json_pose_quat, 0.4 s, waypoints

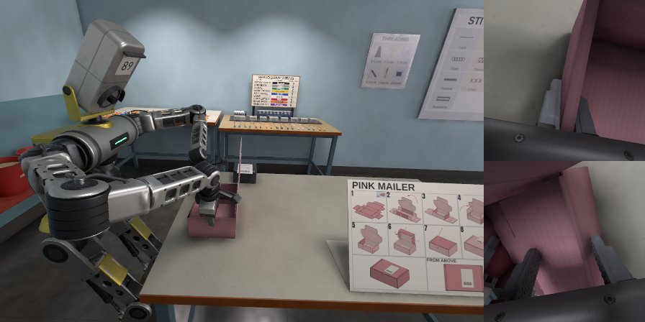R 445 -103 86, 3 41 -91, -8 -91 -41, 62. L 446 119 25, 46 -1 -89, -1 -100 0, 10. Base. Camera 533 -716 541, 0 92 -39, 100 1 4
{"right": {"position": [0.445, -0.103, 0.086], "rotation": [0.208, -0.977, 0.040, -0.006], "gripper": 0.062}, "left": {"position": [0.446, 0.119, 0.025], "rotation": [0.002, 0.972, -0.005, 0.235], "gripper": 0.010}, "base": [0.000, 0.000, 0.000]}

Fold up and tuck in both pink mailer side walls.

{"right": {"position": [0.445, -0.104, 0.056], "rotation": [0.071, -0.993, 0.002, -0.094], "gripper": 0.042}, "left": {"position": [0.447, 0.122, 0.013], "rotation": [0.002, 0.970, -0.006, 0.244], "gripper": 0.009}}
